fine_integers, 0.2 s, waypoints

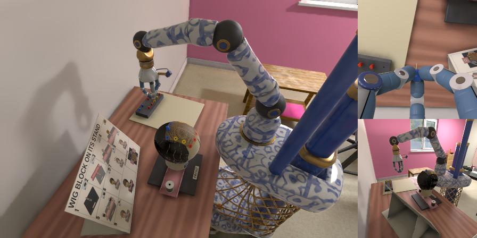R 540 159 245, -12 3 -99, 10 99 2, 5, tips 0 -11 146, 9 6 146, -9 5 146. Base. Camera 51 697 823, 37 -59 -71, -84 -55 2
53954,15853,24529,-1554,-30164,-414,481,0,-1079,14561,881,557,14591,-869,496,14607,0,0,0

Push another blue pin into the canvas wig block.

50026,18769,27159,-879,-29856,-633,1437,0,868,13384,-1602,-902,12665,1603,-958,12622,-10,9,0
